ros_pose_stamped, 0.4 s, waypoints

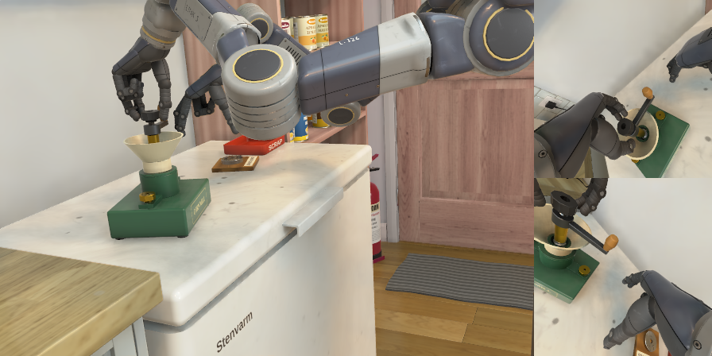R 572 -151 985, 0 0 -100, 100 0 0, 96, tips 15 -12 123, 24 105 124, 6 106 125, -10 40 66, -21 39 60. L 623 26 1057, 0 1 -100, -91 40 1, 44, tips 15 -17 124, 24 -76 125, 6 -76 125, -10 -40 66, -21 -39 59. Base. Camera 240 1001 1208, 18 -95 -27, -98 -16 -8
right_pose: {position: {x: 0.5723, y: -0.1507, z: 0.9851}, orientation: {x: -0.707, y: -0.707, z: 0.001, w: 0.001}}
right_gripper: {position: 0.0960}
right_thumb: {thumb_x: 0.0150, thumb_y: -0.0123, thumb_z: 0.1230}
right_index: {index_x: 0.0240, index_y: 0.1054, index_z: 0.1244}
right_middle: {middle_x: 0.0061, middle_y: 0.1063, middle_z: 0.1253}
right_ring: {ring_x: -0.0102, ring_y: 0.0397, ring_z: 0.0662}
right_little: {little_x: -0.0211, little_y: 0.0393, little_z: 0.0600}
left_pose: {position: {x: 0.6230, y: 0.0258, z: 1.0565}, orientation: {x: 0.546, y: -0.838, z: -0.003, w: 0.000}}
left_gripper: {position: 0.0437}
left_thumb: {thumb_x: 0.0149, thumb_y: -0.0170, thumb_z: 0.1241}
left_index: {index_x: 0.0236, index_y: -0.0758, index_z: 0.1252}
left_middle: {middle_x: 0.0064, middle_y: -0.0757, middle_z: 0.1252}
left_ring: {ring_x: -0.0096, ring_y: -0.0405, ring_z: 0.0663}
left_little: {little_x: -0.0213, little_y: -0.0391, little_z: 0.0594}
base: {forward: 0.0000, left: 0.0000, turn_left: 0.000}

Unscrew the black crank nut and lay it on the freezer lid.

right_pose: {position: {x: 0.5724, y: -0.1505, z: 0.9850}, orientation: {x: -0.707, y: -0.707, z: 0.001, w: 0.001}}
right_thumb: {thumb_x: 0.0149, thumb_y: -0.0120, thumb_z: 0.1231}
right_index: {index_x: 0.0236, index_y: 0.1055, index_z: 0.1243}
right_middle: {middle_x: 0.0054, middle_y: 0.1063, middle_z: 0.1253}
right_ring: {ring_x: -0.0103, ring_y: 0.0398, ring_z: 0.0658}
right_little: {little_x: -0.0208, little_y: 0.0394, little_z: 0.0601}
left_pose: {position: {x: 0.6239, y: 0.0259, z: 1.0567}, orientation: {x: 0.335, y: -0.942, z: 0.001, w: 0.000}}
left_gripper: {position: 0.0303}
left_thumb: {thumb_x: 0.0152, thumb_y: -0.0228, thumb_z: 0.1242}
left_index: {index_x: 0.0236, index_y: -0.0693, index_z: 0.1252}
left_middle: {middle_x: 0.0064, middle_y: -0.0681, middle_z: 0.1249}
left_ring: {ring_x: -0.0096, ring_y: -0.0406, ring_z: 0.0663}
left_little: {little_x: -0.0210, little_y: -0.0388, little_z: 0.0591}
base: {forward: -0.0002, left: 0.0004, turn_left: 0.000}
